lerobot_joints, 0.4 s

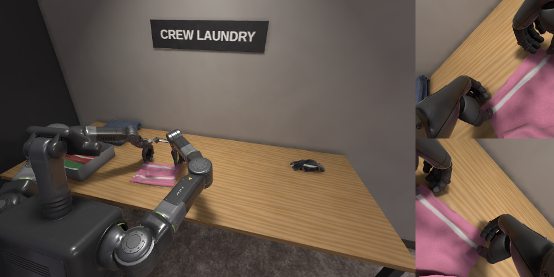R joints 107 16 -93 63 -100 71 -143, 667 -62 41, -21 -5 -98, 95 20 -22, 18, tips 15 31 124, 21 64 125, 4 64 125, -13 64 122, -28 66 109. L joints 121 24 -118 77 91 -56 48, 656 123 39, -16 2 -99, -98 11 16, 24, tips 15 -27 124, 21 -66 125, 4 -67 125, -13 -67 122, -27 -69 110. Torso joints 154. Base. Camera -155 -466 733, 84 22 -50, 27 -96 2
{"right_j1.pos": 107.1, "right_j2.pos": 16.4, "right_j3.pos": -92.8, "right_j4.pos": 63.5, "right_j5.pos": -99.6, "right_j6.pos": 71.1, "right_j7.pos": -142.7, "right_grip.pos": 19, "right_thumb_x.pos": 15.1, "right_thumb_y.pos": 30.6, "right_thumb_z.pos": 124.2, "right_index_x.pos": 21.0, "right_index_y.pos": 63.7, "right_index_z.pos": 125.0, "right_middle_x.pos": 3.6, "right_middle_y.pos": 63.7, "right_middle_z.pos": 125.1, "right_ring_x.pos": -12.5, "right_ring_y.pos": 63.9, "right_ring_z.pos": 121.6, "right_little_x.pos": -27.7, "right_little_y.pos": 66.2, "right_little_z.pos": 109.1, "left_j1.pos": 121.5, "left_j2.pos": 24.4, "left_j3.pos": -117.7, "left_j4.pos": 76.8, "left_j5.pos": 91.0, "left_j6.pos": -55.7, "left_j7.pos": 47.9, "left_grip.pos": 25, "left_thumb_x.pos": 14.8, "left_thumb_y.pos": -27.1, "left_thumb_z.pos": 124.4, "left_index_x.pos": 21.0, "left_index_y.pos": -66.4, "left_index_z.pos": 124.9, "left_middle_x.pos": 4.0, "left_middle_y.pos": -66.7, "left_middle_z.pos": 125.1, "left_ring_x.pos": -12.5, "left_ring_y.pos": -67.3, "left_ring_z.pos": 121.6, "left_little_x.pos": -27.4, "left_little_y.pos": -69.0, "left_little_z.pos": 109.6, "t1.pos": 154.2, "forward.pos": 0.0, "left.pos": 0.0, "turn_left.pos": 0.0}

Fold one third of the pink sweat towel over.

{"right_j1.pos": 107.3, "right_j2.pos": 15.7, "right_j3.pos": -92.5, "right_j4.pos": 62.2, "right_j5.pos": -98.5, "right_j6.pos": 72.4, "right_j7.pos": -143.7, "right_grip.pos": 24, "right_thumb_x.pos": 15.2, "right_thumb_y.pos": 28.1, "right_thumb_z.pos": 124.1, "right_index_x.pos": 21.0, "right_index_y.pos": 65.7, "right_index_z.pos": 125.0, "right_middle_x.pos": 3.7, "right_middle_y.pos": 66.0, "right_middle_z.pos": 125.1, "right_ring_x.pos": -12.5, "right_ring_y.pos": 66.4, "right_ring_z.pos": 121.5, "right_little_x.pos": -27.7, "right_little_y.pos": 68.6, "right_little_z.pos": 109.1, "left_j1.pos": 121.6, "left_j2.pos": 24.5, "left_j3.pos": -117.1, "left_j4.pos": 76.3, "left_j5.pos": 92.1, "left_j6.pos": -56.6, "left_j7.pos": 46.9, "left_grip.pos": 27, "left_thumb_x.pos": 14.8, "left_thumb_y.pos": -26.0, "left_thumb_z.pos": 124.4, "left_index_x.pos": 21.1, "left_index_y.pos": -66.7, "left_index_z.pos": 124.9, "left_middle_x.pos": 4.0, "left_middle_y.pos": -66.8, "left_middle_z.pos": 125.1, "left_ring_x.pos": -12.5, "left_ring_y.pos": -68.3, "left_ring_z.pos": 121.5, "left_little_x.pos": -27.4, "left_little_y.pos": -69.1, "left_little_z.pos": 109.6, "t1.pos": 154.2, "forward.pos": 0.0, "left.pos": -0.1, "turn_left.pos": 0.0}
